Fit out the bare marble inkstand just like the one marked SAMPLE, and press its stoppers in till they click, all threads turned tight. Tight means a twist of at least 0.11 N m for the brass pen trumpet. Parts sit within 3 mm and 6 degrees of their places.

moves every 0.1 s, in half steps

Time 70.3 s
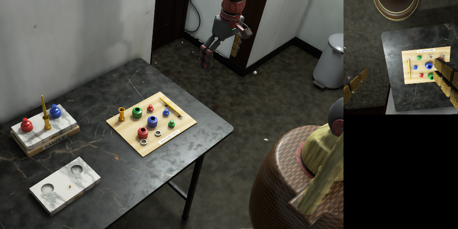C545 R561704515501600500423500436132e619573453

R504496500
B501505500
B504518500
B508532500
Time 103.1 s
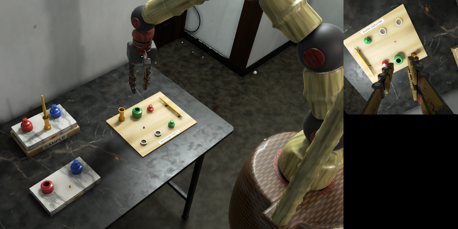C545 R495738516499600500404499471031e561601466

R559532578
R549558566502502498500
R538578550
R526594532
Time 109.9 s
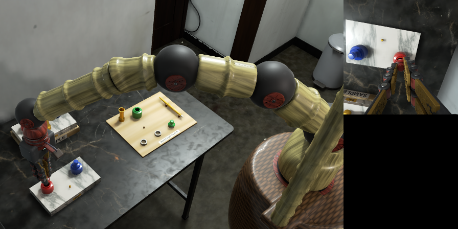C545 R426763428500600500447500415013e519641425

R504518502
R504520502
R502514502
R504514502
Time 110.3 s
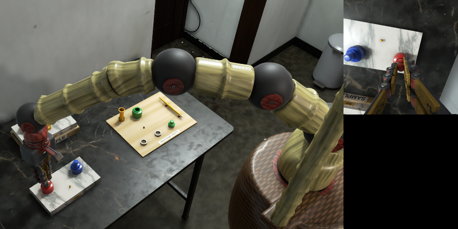C545 R426768428500600500447500415013e518644425

R504516500
R504518500
R504524500
R504532500
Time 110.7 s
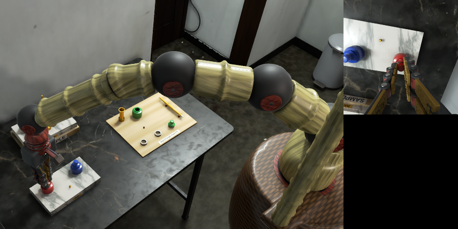C545 R426770428500600500447500415013e517646425

R504540500
R504540500
hold
hold
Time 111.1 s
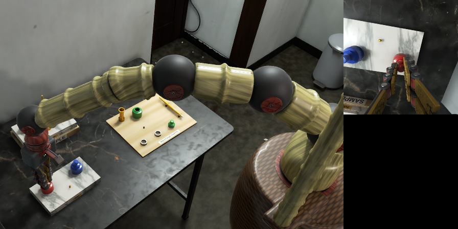C545 R426770428500600500447500415013e516649425

R506524500
R506512500
R506500500
R506490500
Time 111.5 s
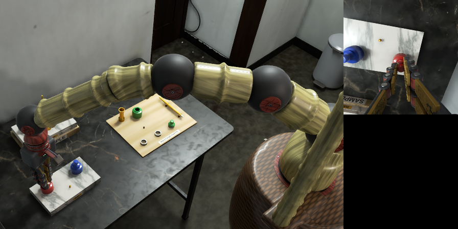C545 R426770428501600500447500415013e517648425

Re496488500
R508490500
hold
R506490500
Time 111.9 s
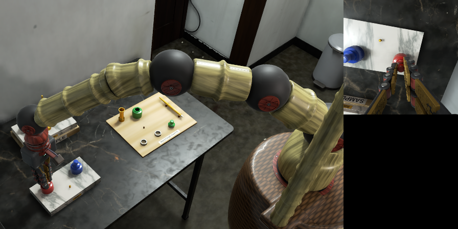C545 R426770428500600500447500415013e517644425

hold
hold
R504500500
R504506500500500500525
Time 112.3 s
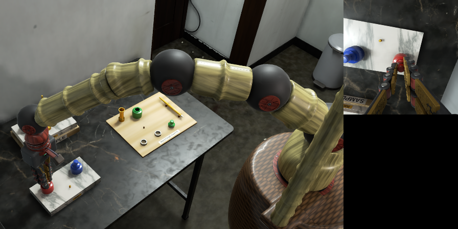C545 R426770428500600500447500415013e517644425

hold
hold
hold
hold
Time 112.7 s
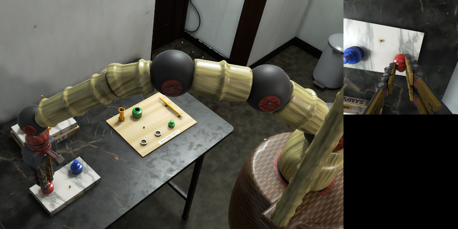C545 R426770428500600500447500415025e517645425

hold
hold
hold
R504492500
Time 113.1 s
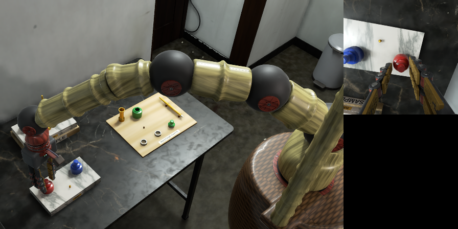C545 R426771428500600500447500415038e517645425

R504478500
R502458500
R504426502
R508402508
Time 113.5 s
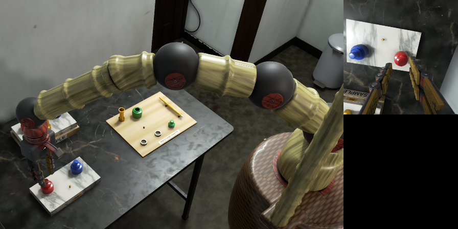C545 R426760429500600500447500415038e519639425

R516392520
R524400532500498500500
R528422540500486498500
R530444544502472498500
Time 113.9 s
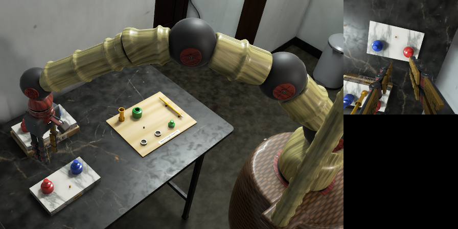C545 R431741436500600500454500411038e525625428

R534464552502462498500
R540472560500456500500
R547482572500452500500
R551490582500452500500
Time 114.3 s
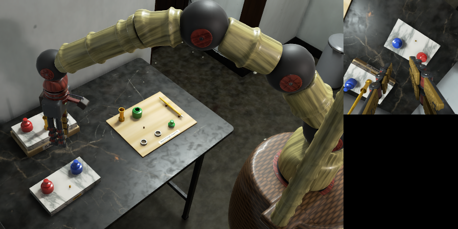C545 R439737450499600500486500401038e531617434

R557496588502452498500
R555496590502452500500
R555494588502452500500
R557496588502452498500
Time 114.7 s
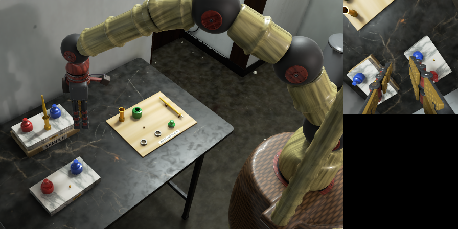C545 R451737469500600500521500402038e538612444

R557496588502452500500
R555496590500452500500
R557496590500450500500
R555498588502450500500
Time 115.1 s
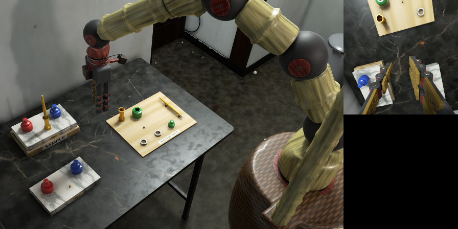C545 R463737489499600499555500417038e544609453

R553498582502452500500
R549502576502452498500
R541510566502452498500
R536522554502454500500
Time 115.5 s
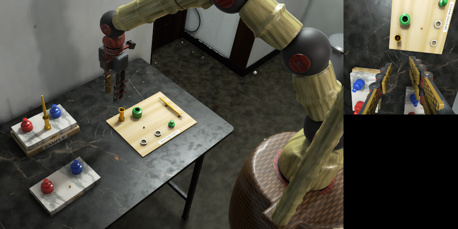C545 R473739505500600499581499441038e548608462

R534544550502468500500
R532564548502482500500
R526584536
R516588524
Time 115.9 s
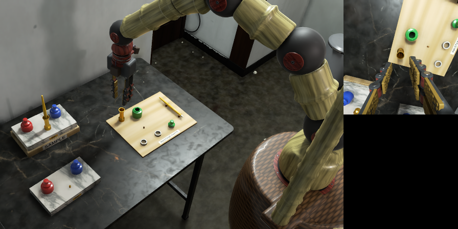C545 R478755514501600500588499452038e547616469

R510572510
R504546504
R504518500
R504502498
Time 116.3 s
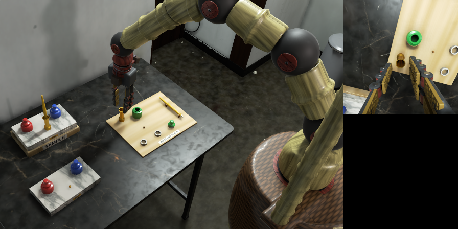C545 R479764515500600500588500452038e544623472

hold
hold
R502514502
R502532502
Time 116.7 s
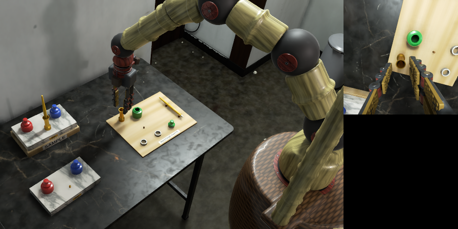C545 R479766515500600500588500452038e544624472

R502550502
R500554502
R504552500
R504540498500500502479
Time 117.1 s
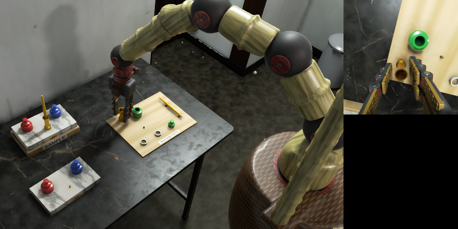C545 R479778515501600500588499452038e541632474

R502520498
hold
R502496500
R504496500
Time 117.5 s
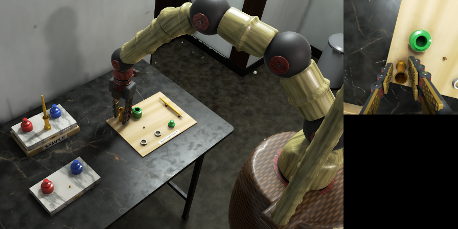C545 R479780515500600500588500452030e540634475

hold
Re486508508
hold
hold
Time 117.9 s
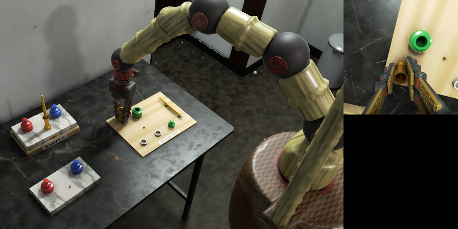C545 R479780515500600500588500452023e540634475

R504496498500500500492
hold
hold
R502476500
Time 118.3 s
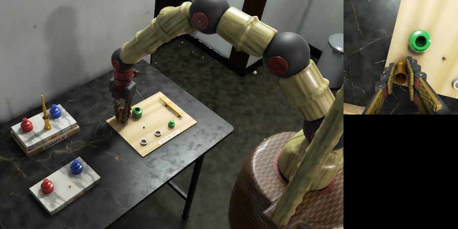C545 R479780515500600500588500452022e540633475

R500454498
R496424484
R492410468500498500500
R484422458500486500500
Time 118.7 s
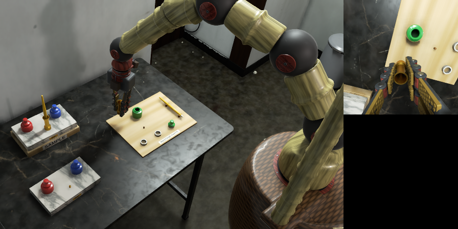C545 R477765511499600501588501453022e543623471

R482450450500474498500
R480474448500462498500
R478480444500452500500
R477486434498450500500
